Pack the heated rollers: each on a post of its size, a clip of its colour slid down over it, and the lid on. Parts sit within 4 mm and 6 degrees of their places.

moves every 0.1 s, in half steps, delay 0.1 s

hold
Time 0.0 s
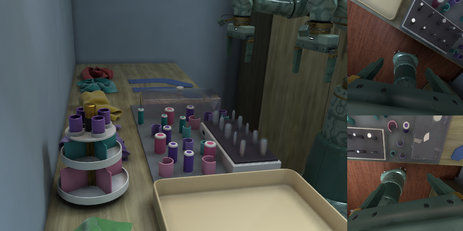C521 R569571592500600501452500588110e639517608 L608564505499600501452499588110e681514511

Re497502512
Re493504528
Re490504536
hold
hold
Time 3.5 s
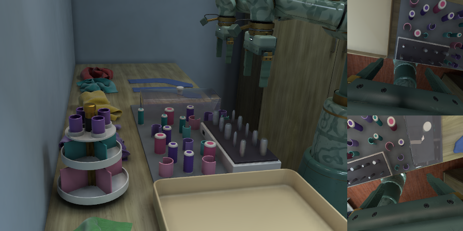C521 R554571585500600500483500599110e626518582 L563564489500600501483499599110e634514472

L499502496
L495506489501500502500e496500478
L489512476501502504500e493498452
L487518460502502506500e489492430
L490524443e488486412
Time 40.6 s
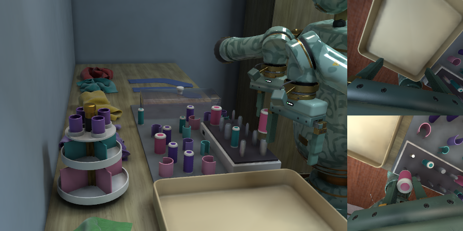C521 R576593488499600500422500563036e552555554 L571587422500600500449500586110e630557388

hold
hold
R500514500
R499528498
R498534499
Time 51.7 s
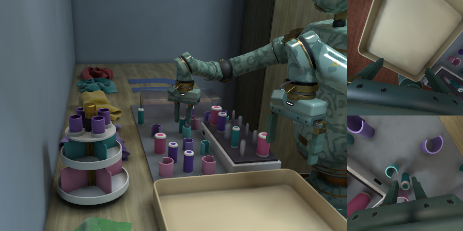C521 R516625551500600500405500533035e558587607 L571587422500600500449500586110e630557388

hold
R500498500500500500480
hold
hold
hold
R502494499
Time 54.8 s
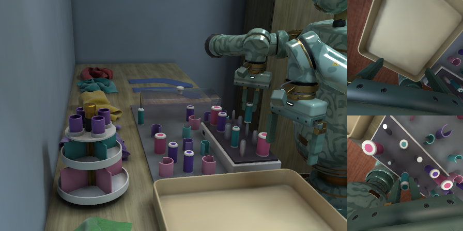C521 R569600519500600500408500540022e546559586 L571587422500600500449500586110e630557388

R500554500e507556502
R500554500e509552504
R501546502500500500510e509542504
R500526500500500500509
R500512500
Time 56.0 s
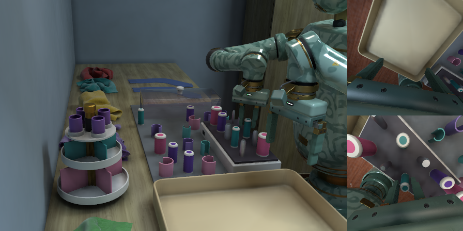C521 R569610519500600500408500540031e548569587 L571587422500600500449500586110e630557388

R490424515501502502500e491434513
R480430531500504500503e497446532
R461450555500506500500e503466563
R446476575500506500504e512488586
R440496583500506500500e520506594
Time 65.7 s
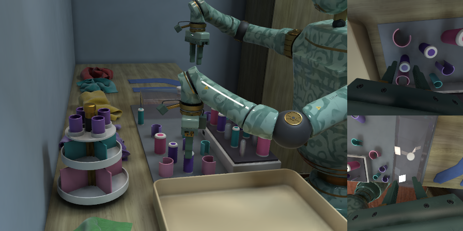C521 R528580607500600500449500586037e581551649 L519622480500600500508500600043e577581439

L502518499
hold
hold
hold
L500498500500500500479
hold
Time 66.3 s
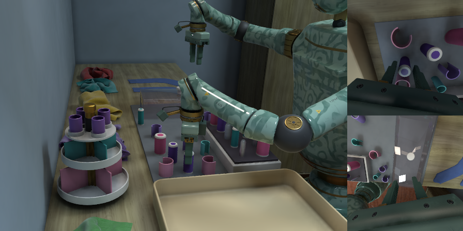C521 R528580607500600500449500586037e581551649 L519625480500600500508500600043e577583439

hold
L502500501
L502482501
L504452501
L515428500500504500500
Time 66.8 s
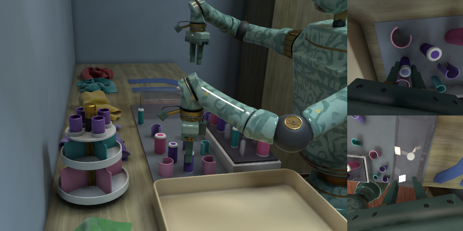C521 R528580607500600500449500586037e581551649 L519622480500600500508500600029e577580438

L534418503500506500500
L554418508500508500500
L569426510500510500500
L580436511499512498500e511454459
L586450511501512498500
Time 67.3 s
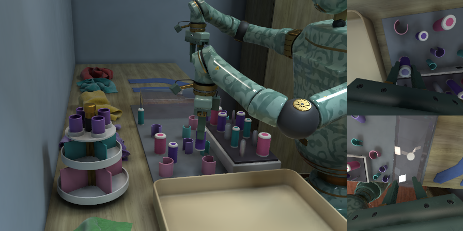C521 R528580607500600500449500586037e581550649 L531602482499600500515500599029e578567428

L591458512501512498500
L597466512499510498500
L591476514499508498500e512472476
L580486513501508498500e510484483
L556494507e507492488
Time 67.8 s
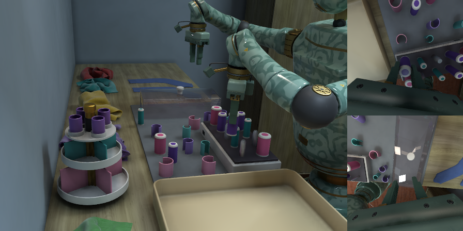C521 R528580607500600500449500586037e581550649 L555594485499600500524500597029e581559420

L528498503
L509498502499500498500
hold
hold
L499514498
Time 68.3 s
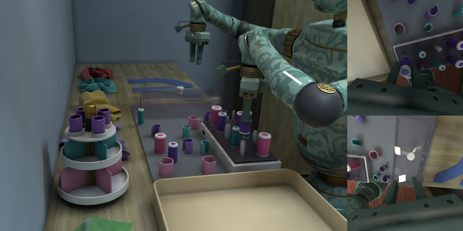C521 R528580607500600500449500586037e581551649 L560593486500600500525500597029e582558419

L501528498
L501536498
L502536499
L500544500e509546502
L499554498
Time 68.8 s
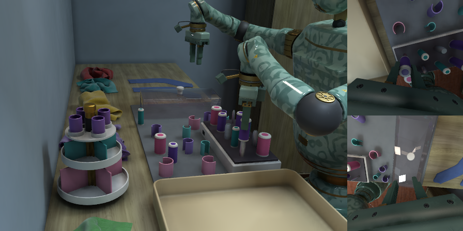C521 R528580607500600500449500586037e581550649 L560601485500600500525500597029e583566419

L502554499
L502548499500500500510
L500528500500500500508
L500510500
hold
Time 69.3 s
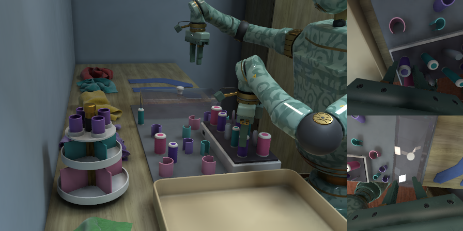C521 R528580607500600500449500586037e581550649 L560612485501600500525500597037e585574419

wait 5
L502498499
hold
hold
hold
L502470499
L498442501e485456500
L482436503501504502500
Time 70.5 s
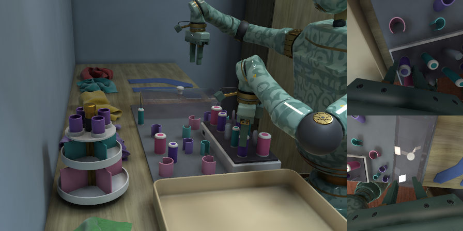C521 R528580607500600500449500586037e581550649 L560608485500600500525500597037e584569419

L460448507500506500503
L432470511500510500500
L411492515500512500500e470506548
L402510515500514500500e471524558
L404520514500514500503e473518560
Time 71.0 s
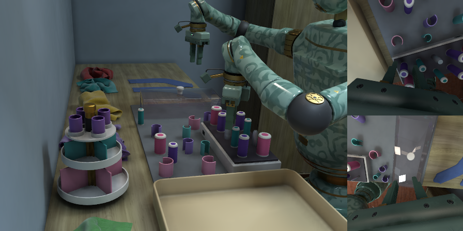C521 R528580607500600500449500586037e581551649 L544600488501600500533499594040e577567428

L404526514499516502500
L402532515499516502500
L404536514501514502500
L408538513501512502500
L422538511499510502500
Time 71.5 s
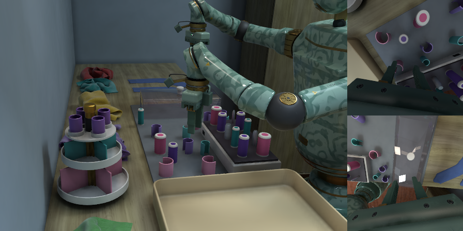C521 R528580607500600500449500586037e581550649 L518607492502600501545499589043e571571448

L441534510499508502500
L466520505
L488508501499502504500
hold
hold
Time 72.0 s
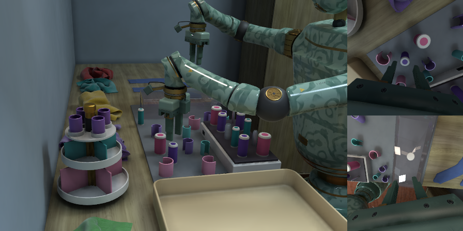C521 R528580607500600500448500586037e581550649 L508613493500600500549500587043e569572458

L498526501
L499548502
L501552502
L500538500
L500524500
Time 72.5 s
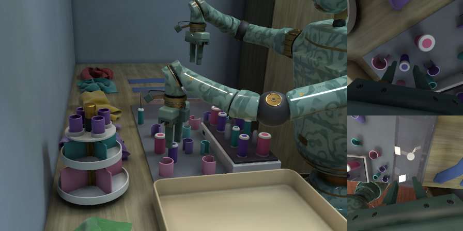C521 R528580607500600500449500586037e581550649 L507621494500600500549500587043e571576459

L502514499
L502506499
hold
hold
L500498500500500500479
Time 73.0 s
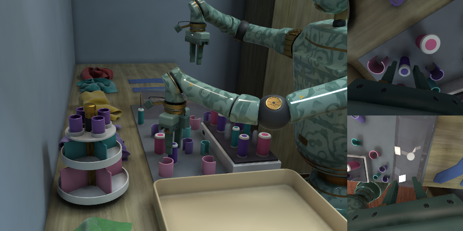C521 R528580607500600500449500586037e581550649 L507624494500600500549500587043e571577459

hold
hold
hold
L502494501
L508468500500500500492
L515436502
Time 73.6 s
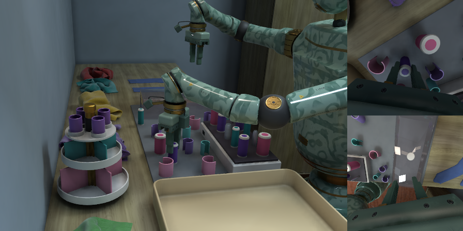C521 R528580607500600500449500586037e581550649 L508623494500600500549500587029e571576458

L533418505
L553416510
L570424512
L580432513501500498500
L589442514
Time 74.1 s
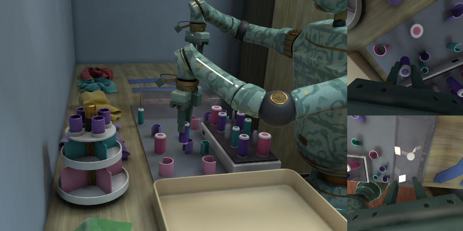C521 R528580607500600500449500586037e581550649 L520604496499600500549501587029e571569446

L596450515
L600460516e508462456
L602468517e507466467
L603476519e507468473
L603480519e506468477
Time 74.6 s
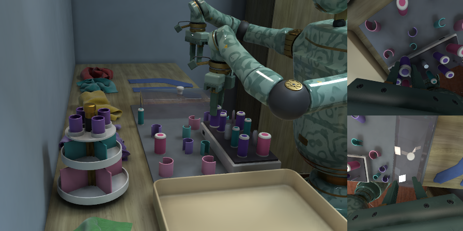C521 R528580607500600500449500586037e581550649 L545593500499600500549500587029e573559435

L605488518e504474484
L605498518e502480491
L594508515e501490496
L574514512e499500504
L544510508e499504502
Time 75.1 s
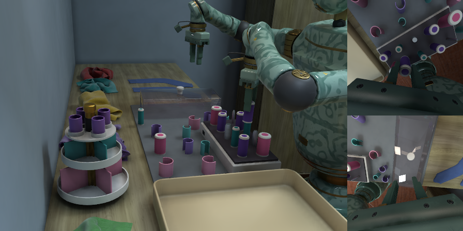C521 R528580607500600500449500586037e581550649 L570592504500600500549500587029e573555434

L518504503e500502500
Le499500498
hold
hold
L500512500
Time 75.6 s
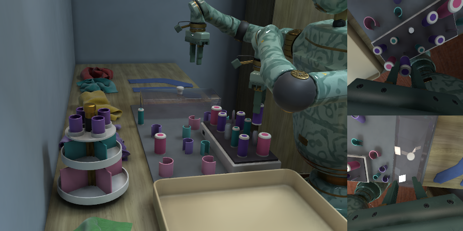C521 R528580607500600500449500586037e581551649 L573593504501600500549500587029e573555434

L501526498
L501534498501500502500
L499538498
L499546498
L499552498e510554499
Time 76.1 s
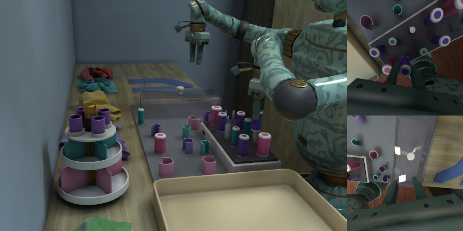C521 R528580607500600500449500586037e581551649 L573601504500600500549500587029e574563433

L502554499e513556501
L502546499500500500510e513548501
L502528499500500500508
L500510500
hold
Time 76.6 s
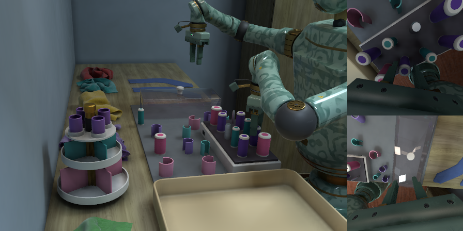C521 R528580607500600500449500586037e581550649 L573612504500600500549500587037e576573433

hold
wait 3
R492502471 L502468499
R481508439500500500503 L501438496
R474514414 L499422473
R470520400501500502503 L499424446e516438452
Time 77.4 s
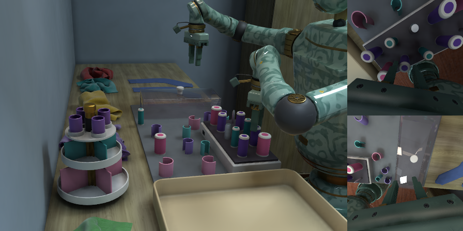C521 R525581599500600500449500586040e574551643 L573604503500600500549500587037e575562431

R471522396 L499434423e534454428
R469524398500500500504 L499446409e548464420
R469526398 L498456399e561472414
R469528397498500501503 L497462395e572472415
R469530397 L499468392e582468417
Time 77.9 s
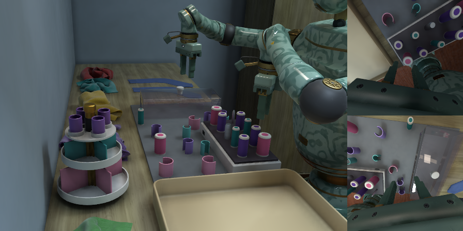C521 R517588573501600501449500586050e558554625 L572589481500600501549499587037e589553410

R469530399 L499472392e587470426
R469532399 L498476390
R469532399 L498480390
R467534399 L498482388e589488454
R468534401 L498486390
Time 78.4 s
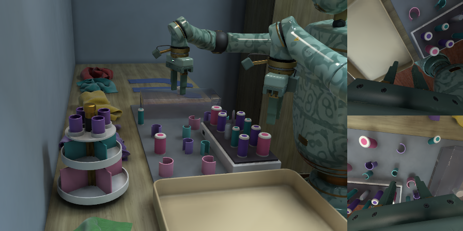C521 R509596546501600500449500586050e548559600 L572582453500600501549499587037e612549394

R468536401 L498488390
R470538402 L499492392
R469542403 L498496403
R470544407 L499498421
R473542418 L500500454
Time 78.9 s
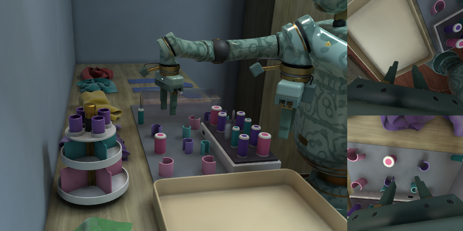C521 R500607520501600500449500586050e548562570 L571580426500600501549499587037e629549388

R480536435 L501498483
R488522464
R495508489 L501498502498500501500
hold
L501500502
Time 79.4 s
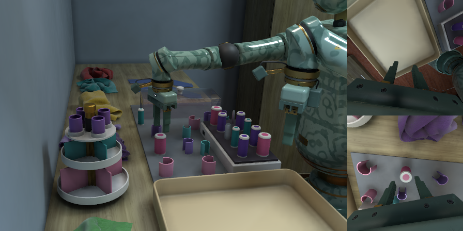C521 R497613509500600500449500586050e552561555 L570580422500600501549500587037e630549388

hold
hold
R501524502
R501548502
R500552500
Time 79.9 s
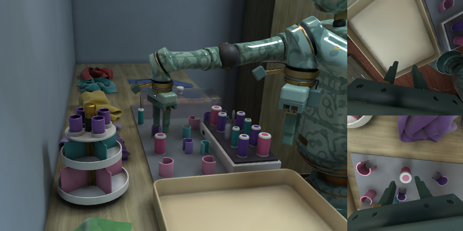C521 R497617509500600500449500586050e552563555 L571580422500600500549500587037e630550388

R500538500
R500524500
R500514500
hold
R501502502
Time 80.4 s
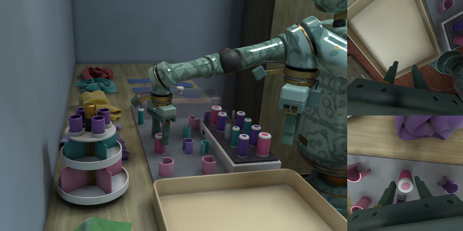C521 R496625509500600500449500586050e553566553 L570580422500600500549500587037e630550388

R502500501500500500480
hold
R500498500
hold
R502494499
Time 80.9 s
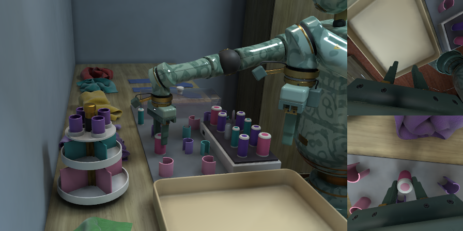C521 R496625509500600500449500586037e553566553 L570580422500600500549500587037e630550388

R509468502500498500500
R519440503
R541424505500498500500
R562424507500496500500
R576430512e481486572
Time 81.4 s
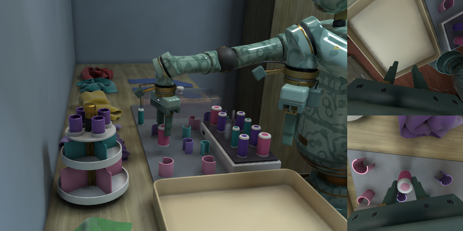C521 R502613509499600500447500585037e549565566 L570580422500600501549500587037e630550388

R584440512499496498500e483472565
R591448512501496498500e489470555
R595456513501496498500
R597462512501496498500
R599468514501494498500
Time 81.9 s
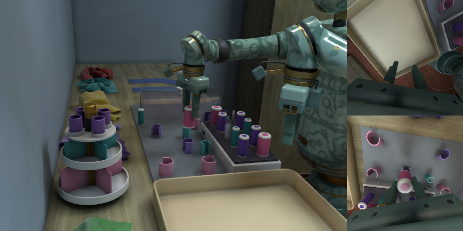C521 R525599512498600500444499583037e546558581 L570580422500600501549500587037e630550388

R601474513
R601480513501496496500e500476521
R591486512e499482513
R573492509499498498500e500486508
R543496506e501490502
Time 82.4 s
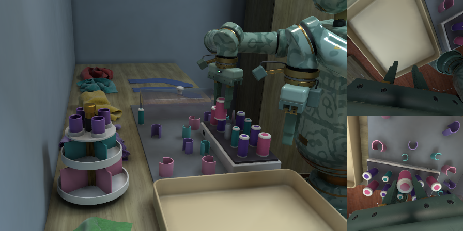C521 R549594515499600500441500581037e546552586 L571580422500600500549500587037e630550388

hold
hold
hold
R502512499
R504526499
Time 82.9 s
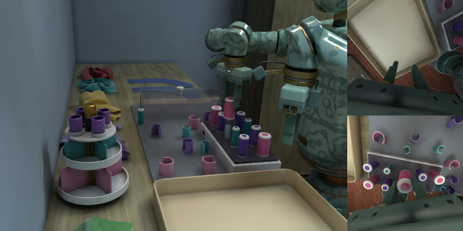C521 R552593515500600500441500581037e546552586 L570580422500600500549500587037e630550388

R502536499
R500538500
R501544502
R501550502e504548501
R500552500
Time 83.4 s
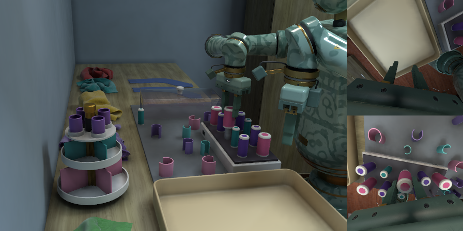C521 R553604516500600500441500581037e547561587 L570580422500600500549500587037e630550388

R500548500500500500510
R500528500500500500509
hold
hold
hold
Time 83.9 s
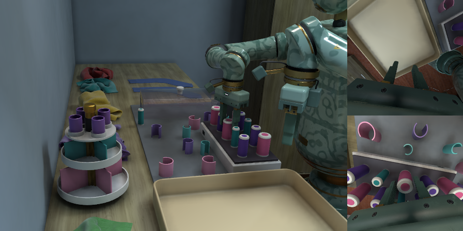C521 R553612515500600500441500581046e547567587 L570580422500600500549500587037e630550388

hold
R502500499
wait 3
R501470502
R497440505
R480426516e495446512
R461434530500504500497e498456530
R440448546500506500500e501468541
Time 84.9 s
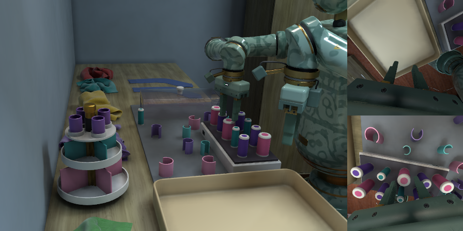C521 R550601517500600500441500581046e546557590 L571580422500600501549500587037e630550388

R426460556500506500495e505478546
R419472560500506500500e507488546
R418480563501506502500e508494542
R416486563502506501500e506500536
R416488563502508501497e506502529
